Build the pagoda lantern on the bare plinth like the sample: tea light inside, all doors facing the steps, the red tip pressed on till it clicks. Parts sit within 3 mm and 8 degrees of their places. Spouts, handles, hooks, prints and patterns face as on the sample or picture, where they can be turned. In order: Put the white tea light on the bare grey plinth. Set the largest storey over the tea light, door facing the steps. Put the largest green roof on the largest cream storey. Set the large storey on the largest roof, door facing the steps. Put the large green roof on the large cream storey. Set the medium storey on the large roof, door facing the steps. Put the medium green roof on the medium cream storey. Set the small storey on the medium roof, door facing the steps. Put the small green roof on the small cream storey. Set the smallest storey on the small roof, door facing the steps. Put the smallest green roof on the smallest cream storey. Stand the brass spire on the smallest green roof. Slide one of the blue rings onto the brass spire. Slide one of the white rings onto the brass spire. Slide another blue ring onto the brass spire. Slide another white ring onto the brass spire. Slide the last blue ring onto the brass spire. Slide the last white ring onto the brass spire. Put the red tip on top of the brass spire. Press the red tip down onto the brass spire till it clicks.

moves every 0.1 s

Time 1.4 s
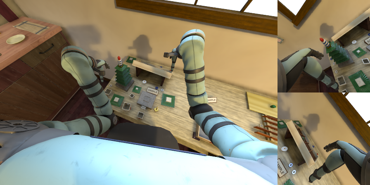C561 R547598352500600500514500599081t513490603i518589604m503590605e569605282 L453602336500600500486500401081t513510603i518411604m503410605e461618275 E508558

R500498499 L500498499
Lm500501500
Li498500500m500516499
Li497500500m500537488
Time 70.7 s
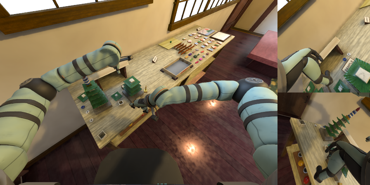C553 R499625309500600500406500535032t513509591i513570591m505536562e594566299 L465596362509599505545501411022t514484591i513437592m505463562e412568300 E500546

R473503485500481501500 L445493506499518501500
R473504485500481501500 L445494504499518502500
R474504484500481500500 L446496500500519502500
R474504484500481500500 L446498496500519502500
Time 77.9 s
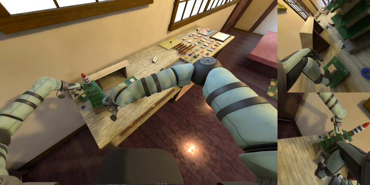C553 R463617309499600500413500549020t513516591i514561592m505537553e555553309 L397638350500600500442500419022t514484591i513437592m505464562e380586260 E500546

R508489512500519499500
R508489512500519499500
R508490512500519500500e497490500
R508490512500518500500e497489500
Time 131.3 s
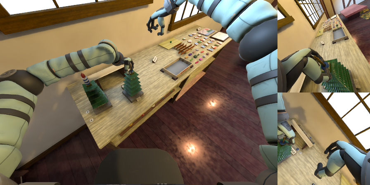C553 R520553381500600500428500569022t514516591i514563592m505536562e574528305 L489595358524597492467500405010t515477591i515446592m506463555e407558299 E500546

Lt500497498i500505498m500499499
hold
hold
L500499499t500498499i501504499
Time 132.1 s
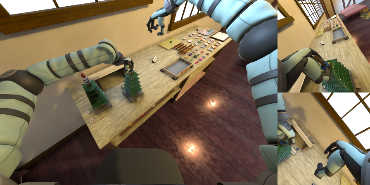C553 R520553381500600500428500569022t514516591i514563592m505536562e574528305 L489595358524597492467500405012t516478591i514444592m506462554e407558299 E500546

L500495499i500498500
L500489498t499506500i499493499m500501502
L500482498t498504500m500501504
L500470499m500500505
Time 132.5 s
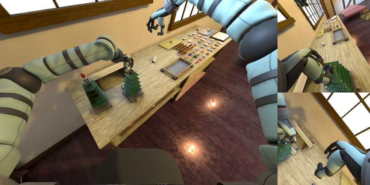C553 R520553381500600500428500569022t514516591i514563592m505536562e574528305 L489590358524597492468500405020t514484591i514438591m506463556e407556299 E500546

L499461497i500498500m500500505
L491466484500501500500m500500504
L482477471500503500500m500501503
L475492462500507500500
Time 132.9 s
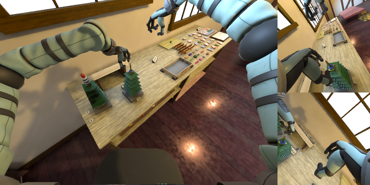C553 R520553381500600500428500569022t514516591i514563592m505536562e574528305 L483578350524597492464501407021t514484591i514437591m505463561e402548297 E500546

L471503458499510500500m500500501
L470510457499512500500
L470513459499513500500
L468514461499513500500
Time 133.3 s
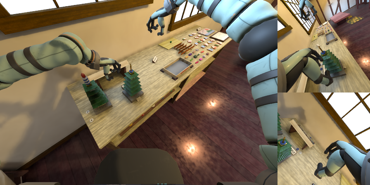C553 R520553381500600500428500569022t514516591i514563592m505536562e575528305 L470582332522597488449501414021t514484591i514437591m505463562e386549283 E500546

L466516463499512500500
L464518466499512500500
L462519469499512500500
L460520473499513500500
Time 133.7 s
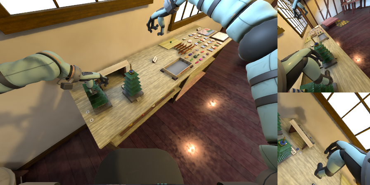C553 R520553381500600500428500569022t514516591i514563592m505536562e574528305 L456589319520597485436501423021t514484591i514437591m505463562e373548264 E500546

L459521476499513500500
L458522479499512501500
L459525481500512501500
L462530483500512500500
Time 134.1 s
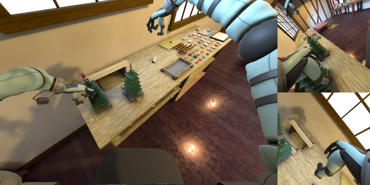C553 R520553381500600500428500569022t514516591i514563592m505536562e574528305 L436601309517597481421501438021t514484591i514437591m505463562e368543248 E500546

L466535485499512500500
L473540487499512501500
L480544490500512501500
L488547494500512501500e501532510
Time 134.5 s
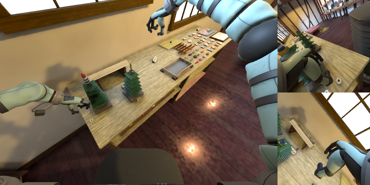C553 R520553381500600500428500569022t514516591i514563592m505536562e574528305 L425620305513596477412501453021t514484591i514437591m505463562e367549245 E500546

L494548496500512501500
L499545498501509501500
L501539498501505501500
L501526499500502501500
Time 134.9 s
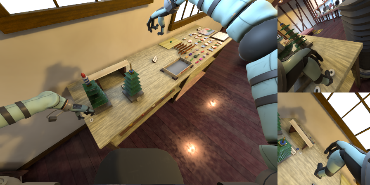C553 R520553381500600500428500569022t514516591i514563592m505536562e575528305 L424638304510597476407501464021t514484591i514437591m505463562e369564249 E500546

L501515499
L501506499
hold
hold
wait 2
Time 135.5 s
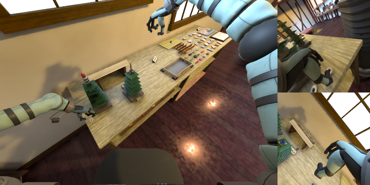C553 R520553381500600500428500569022t514516591i514563592m505536562e574528305 L424642304510597476407500464021t514484591i514437591m505463562e370567250 E500546

hold
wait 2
L501504500
L501512500
L501516499
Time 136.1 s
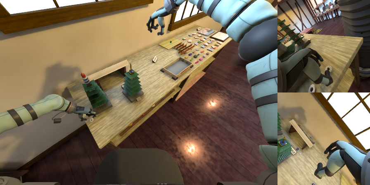C553 R520553381500600500428500569022t514516591i514563592m505536562e574528305 L424646304510597476407500464021t514484591i514437591m505463562e370570250 E500546

L501516499
L501512499
L501507499
L501503499
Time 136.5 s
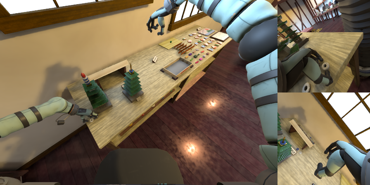C553 R520553381500600500428500569022t514516591i514563592m505536562e575528305 L424651304510597476407500464021t514484591i514437591m505463562e372574250 E500546

hold
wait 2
Lt500495500i500505500
L501499499
L501500499
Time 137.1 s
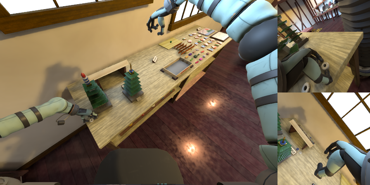C553 R520553381500600500428500569022t514516591i514563592m505536562e574528305 L424652304510597476407500464017t514481591i514441591m505463562e372574250 E500546

Li501505500
Lt501498499
hold
Lt501497500i500502500
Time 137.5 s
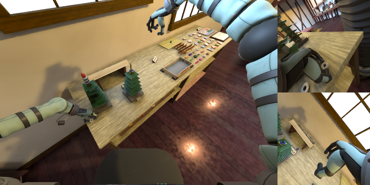C553 R520553381500600500428500569022t514516591i514563592m505536562e574528305 L424652304510597476407500464012t514479590i515444591m505463562e372575250 E500546

Lt499500500
L500497499t499498499i500504498m500500498
L500490499t500496498i501506497m500500497
L501480499
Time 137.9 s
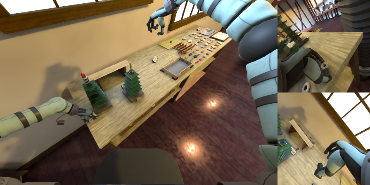C553 R520553381500600500428500569022t514516591i514563592m505536562e575528305 L424650304509597476407500464011t514478590i515446591m506463560e371573250 E500546

L502466499500498500500t501494498i501506498m500500497
L501455499500496500500m500500497
L501449499500493500500
L503446500500490500500i501507498m500500497
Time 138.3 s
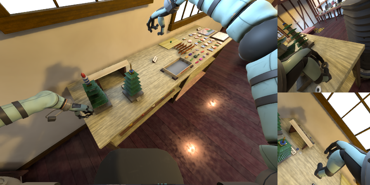C553 R520553381500600500428500569022t514516591i514563592m505536562e575528305 L424633304510597477409500458010t514477590i515445591m506463557e368560247 E500546

L508446502500489499500
L513447504500488499500
L521451508500488500500t500495498m500500498
L528456511500489500500
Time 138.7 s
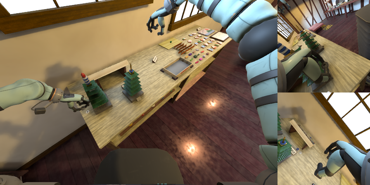C553 R520553381500600500428500569022t514516591i514563592m505536562e574528305 L430611307514597479418500443010t514477591i515446592m506463555e368545245 E500546

L535461513500489499500t500496498i501506497m500499498
L540467515500488499500
L542471517500488499500t500497498e508508531
L544474519500488499500e512511539
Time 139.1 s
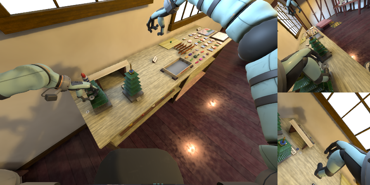C553 R520554381500600500428500569022t514516591i514563592m505536562e574528305 L446597314518597482429500429011t514477591i515446592m506462553e370546254 E500546

L543475522500488499500e517513544
L542477525500487499500e522511546
L540476529500487500500
L538480531500488500500
